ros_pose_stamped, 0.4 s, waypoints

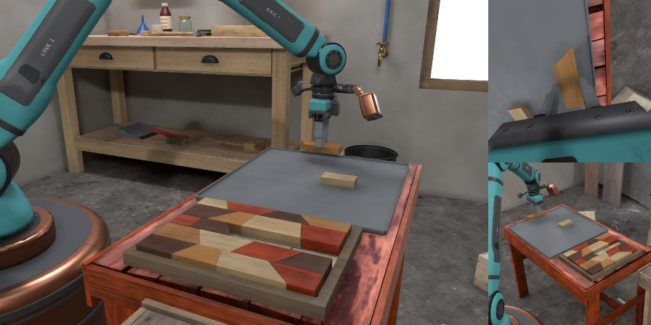R 704 533 623, 0 0 -100, 6 100 0, 38. Camera 939 -603 926, -36 88 -30, 93 38 -1
pose: {position: {x: 0.7042, y: 0.5334, z: 0.6227}, orientation: {x: -0.029, y: -1.000, z: 0.001, w: 0.001}}
gripper: {position: 0.0381}

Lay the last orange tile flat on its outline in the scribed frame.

pose: {position: {x: 0.7071, y: 0.3709, z: 0.6500}, orientation: {x: -0.029, y: -1.000, z: 0.000, w: 0.000}}
gripper: {position: 0.0280}
